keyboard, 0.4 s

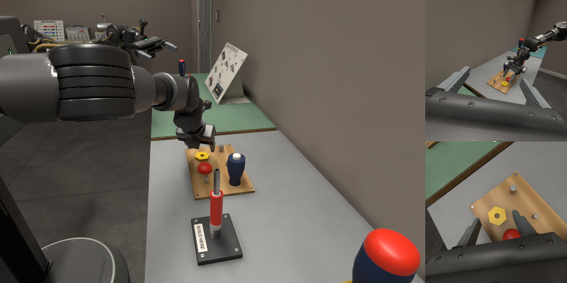R -33 419 683, 12 83 54, 97 1 -23, 69. L -191 172 962, 71 16 -68, -70 17 -69, 110. Camera 1286, 1 50 86, 100 -1 0

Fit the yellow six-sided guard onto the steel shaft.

R> f2 w1
